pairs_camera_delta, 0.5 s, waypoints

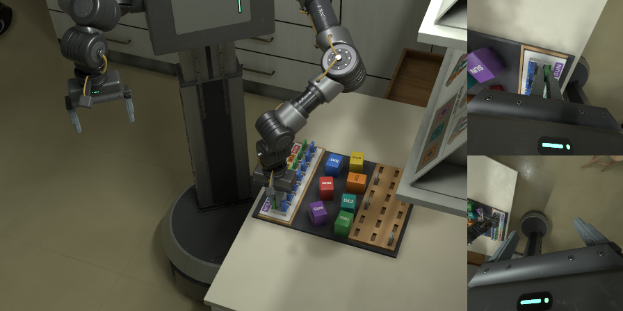R -291 -78 1622, 7 70 72, -97 20 -10, 110. L 119 127 2027, 7 69 72, -92 -24 32, 7. Base. Camera 1606, -7 -70 -71

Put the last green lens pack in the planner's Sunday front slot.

R: position x=+0 y=+0 z=+1 | L: position x=+2 y=+0 z=+0 rotation rx=+0.0 ry=-0.1 rz=+0.2 grip=+15 | base forward=+0 left=+0 turn_left=-0.1
